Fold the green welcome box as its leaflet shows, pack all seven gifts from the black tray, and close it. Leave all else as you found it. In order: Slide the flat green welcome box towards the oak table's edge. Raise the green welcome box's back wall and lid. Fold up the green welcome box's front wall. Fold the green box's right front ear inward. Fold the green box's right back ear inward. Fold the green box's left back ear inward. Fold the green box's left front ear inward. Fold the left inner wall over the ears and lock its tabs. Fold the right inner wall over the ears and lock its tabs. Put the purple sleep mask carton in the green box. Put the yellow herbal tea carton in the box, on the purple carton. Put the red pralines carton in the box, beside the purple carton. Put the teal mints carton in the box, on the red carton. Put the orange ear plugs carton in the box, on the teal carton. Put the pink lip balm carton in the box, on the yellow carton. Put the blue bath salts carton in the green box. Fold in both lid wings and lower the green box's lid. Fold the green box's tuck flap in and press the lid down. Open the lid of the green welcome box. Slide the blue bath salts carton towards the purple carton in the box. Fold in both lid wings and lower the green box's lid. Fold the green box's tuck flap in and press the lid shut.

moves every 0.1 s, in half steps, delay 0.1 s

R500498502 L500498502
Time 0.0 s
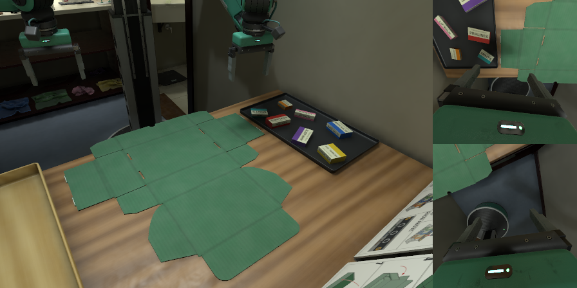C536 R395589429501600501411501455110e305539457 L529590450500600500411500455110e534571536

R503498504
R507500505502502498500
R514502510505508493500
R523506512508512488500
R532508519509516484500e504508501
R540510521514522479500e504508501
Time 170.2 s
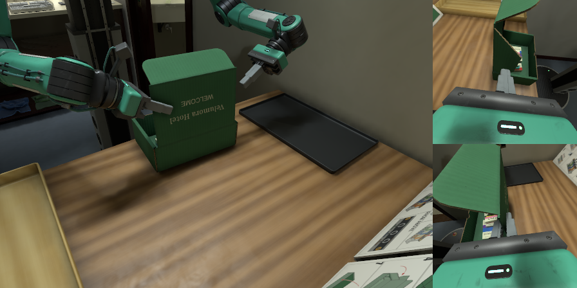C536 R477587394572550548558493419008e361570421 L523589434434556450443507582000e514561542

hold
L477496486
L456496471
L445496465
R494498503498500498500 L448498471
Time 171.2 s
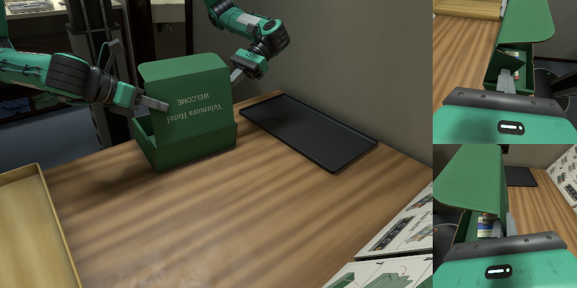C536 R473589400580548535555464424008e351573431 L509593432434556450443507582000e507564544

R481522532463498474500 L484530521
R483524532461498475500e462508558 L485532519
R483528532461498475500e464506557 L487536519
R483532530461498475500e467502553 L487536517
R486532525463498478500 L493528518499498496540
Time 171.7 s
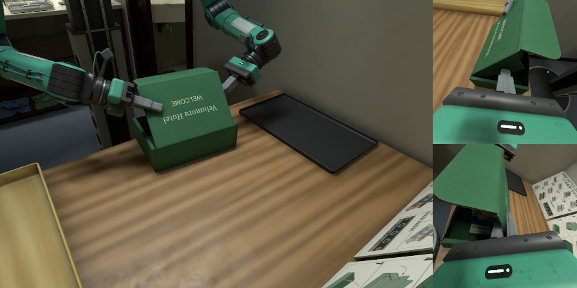C536 R468596407591538520542429444008e340574446 L506602437434556450443507582000e503565549

R491522516477500488500 L519488535497490474540
L541438556496480448540e504472597
L527406558495476430540e496466609
L494400546496476425524e479476587
L474398535496474425500e462490560
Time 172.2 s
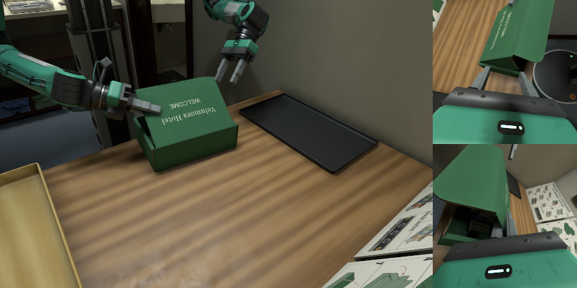C536 R467598408593534516537421451008e338574450 L510588449474576441441536573070e501560570

L464402527497474427500e446510528
L438436497503478438500e431544468
L412478461514484453500e420568407
R498502500 L395500440518486464500e414568375
L390502435515488471500e414554375
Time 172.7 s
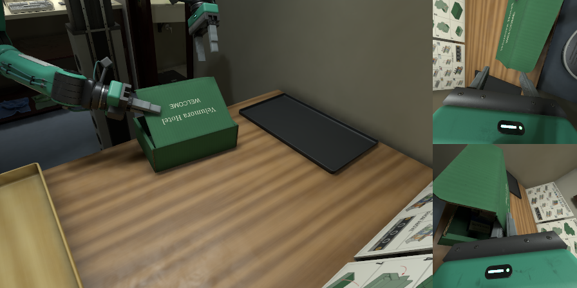C536 R467598408593534516537421451008e338574450 L492575445524580445454559567070e483570559

L391504437509492482500e420538395
R498502500500500500500 L402506441505498493500e432524417
L427516458
L460526479
L483522495
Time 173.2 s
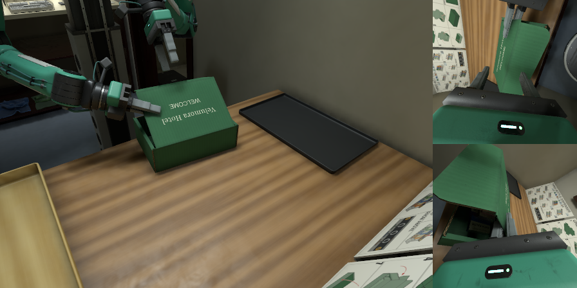C536 R467598409593534516537421451008e338574450 L471579433533580450457559568070e468576541

hold
hold
hold
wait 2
L501498504
hold
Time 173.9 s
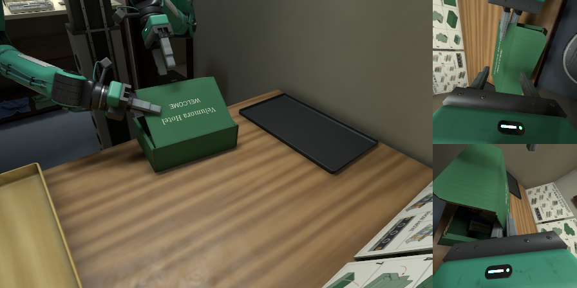C536 R467598409593534516537421451008e338574450 L470580433532580450457559568070e468576542

hold
hold
L506534497502506502500
L512568490505510503500
L519570480
L521552470
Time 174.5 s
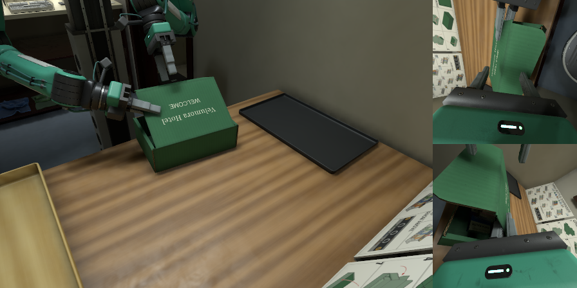C536 R467598409593534516537421451008e338574450 L472589431529582451459557571070e471576544

L520532464
R498502502500500500500 L520522466500500500492
R497508507491500496500 L511522482
R494516511482498489500 L500526500500500500486
R491522516477498488500 L492526512
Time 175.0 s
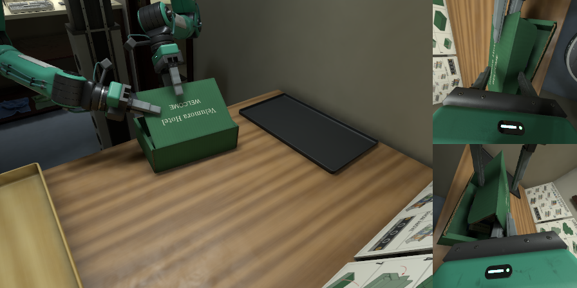C536 R467599408594532513534418455008e337574451 L476598424528583451459556572057e473576540

R491524516478498490500 L493524516498500498495
R492520514482498493500 L493518516
R494516511487498494500 L492512514
hold
L498500502
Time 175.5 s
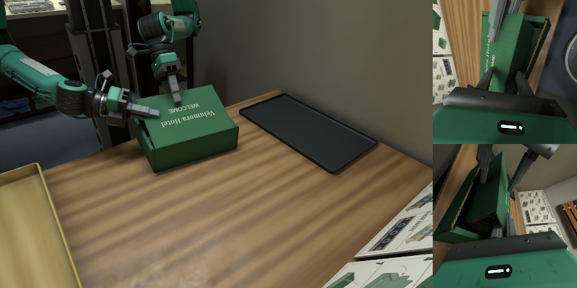C536 R466603410597525509526408469008e336574456 L474603428528582451459557572053e472575544

hold
hold
R495504505503498504514
R487502505507498507500
R460494503514498510500
R433486500521498512500
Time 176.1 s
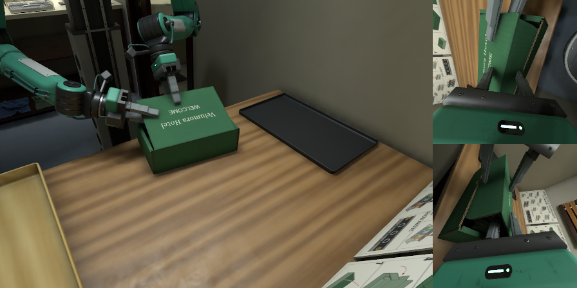C536 R463604411595528511530411465023e333573455 L474603428528582451459557571052e472575544

R414480497527500515500 L498498502
R408476497534502518517e427474489 L497500507502500500509
R422472496540516519500e439476509 L495504519509500506500
R435468492546532520500e451478529 L494512532518500511508
R441466490549540522500e461480544 L490522534525500516500
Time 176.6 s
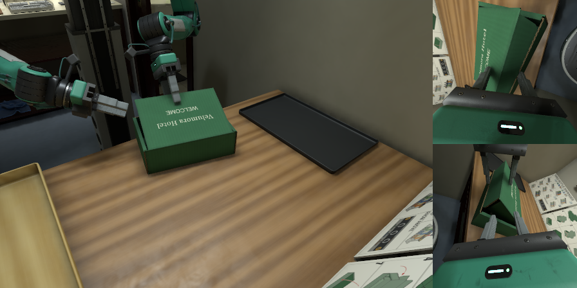C536 R442597409591539511536434435040e315567456 L474604431525586456457551575070e472575545

R442466492549542522500e471484550 L489530528530500517500
R439466491549542522500e480488555 L491532518530500517500
R443468490546540518500 L492528512527500515500
R464480494529526513500 L495516507518500511500
R488492500511510506500
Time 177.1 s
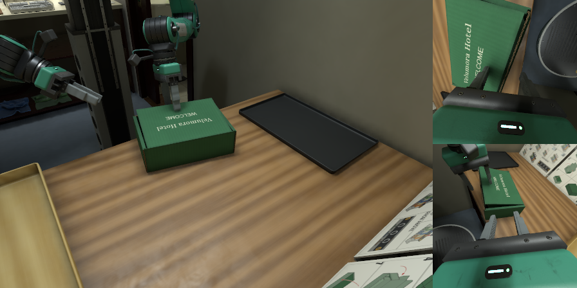C536 R427590407585552500518470406040e310564468 L472611435513596477452527584070e472576538

hold
hold
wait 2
L498502502
L498508502
L498512502
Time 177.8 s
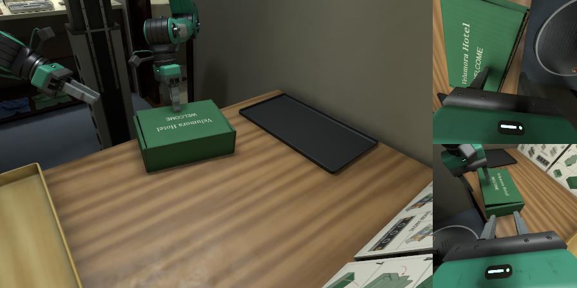C536 R427590407585552500517471406040e310564468 L472612435513597478452526584070e472576538

L500512502
L500510502
L500510502
L500512502
L500512502
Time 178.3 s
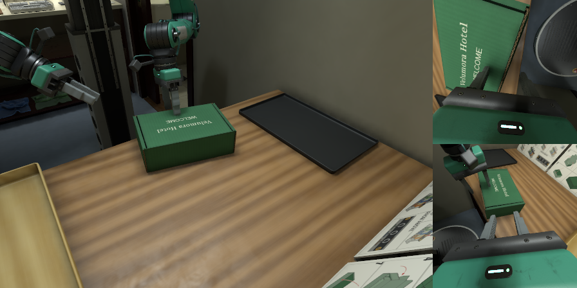C536 R427590407585552500517471406040e311564468 L472615435513597477452526584069e472576539

L500510502
L500508502
L500498502
hold
hold
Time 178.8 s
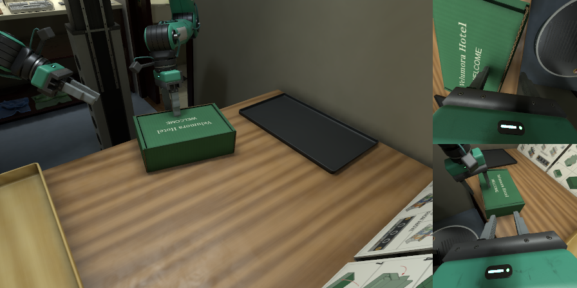C536 R428590407585552500517471406040e311564468 L472616435513597477452526584069e472576539

hold
hold
hold
L507468505500498500500
L518438511498494500500
L549432522488480502500
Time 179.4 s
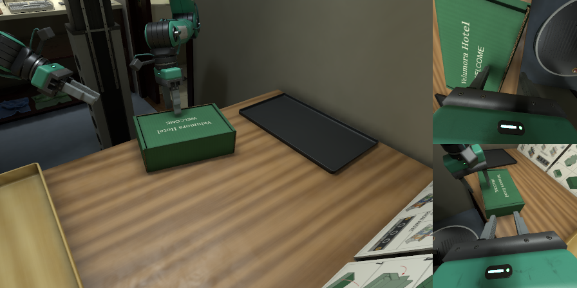C536 R427590407585552500517471406040e311564468 L473609436513596477451526583070e473576538

L577444533480464504500
L595450540476456504500
L593452540477456506500e491494550
L593454542477452508500e482494546
L592458544477450510500e479494540
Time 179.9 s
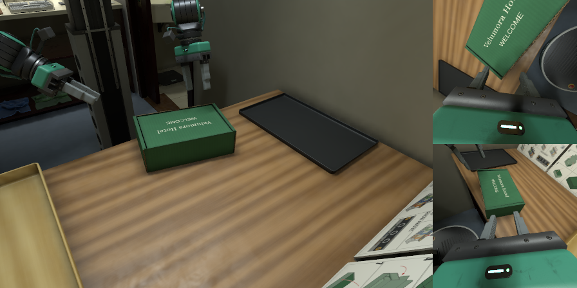C536 R428590407585552500517471406040e310564468 L496596445519592465423536553070e472574551

L593464550478448514500e478494535
L591470550481448516500
L568478540488466510500
L541486525
L519494513
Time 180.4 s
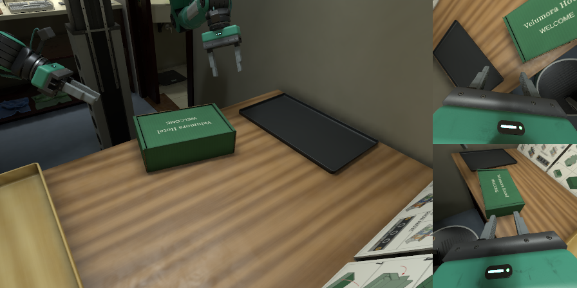C536 R428590407585552500517471406040e311564468 L515589455522589460407532519070e469573557

L507498505500500498500
hold
hold
hold
hold
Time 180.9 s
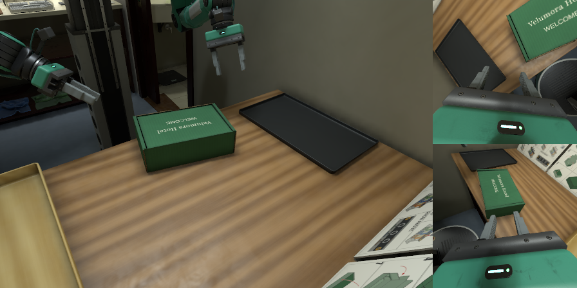C536 R428590407585552500517471406040e311564468 L516589456523588460408533519070e470573558

hold
L498498502
hold
hold
hold
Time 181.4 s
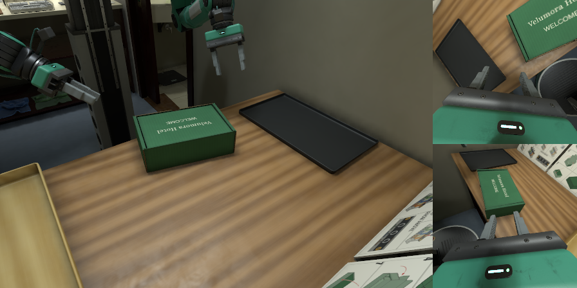C536 R428590407585552500517471406040e311564468 L516589456523588460408533519070e470573558

done
